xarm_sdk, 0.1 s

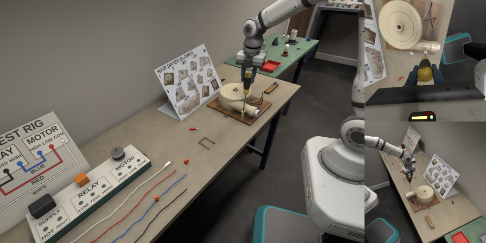R 427 -281 238, 0 0 -100, -98 22 0, 32. Base. Camera 395 580 701, 31 -70 -64, -94 -33 -8
arm.set_servo_cartesian([426.7, -280.6, 237.8, -180.0, -0.2, -102.4])
arm.set_gripper_position(250)
base.move(0.0, 0.0, 0.0)

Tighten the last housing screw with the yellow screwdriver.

arm.set_servo_cartesian([426.8, -280.6, 234.6, -179.9, -0.2, -102.6])
arm.set_gripper_position(166)
base.move(0.1, 0.0, 0.0)
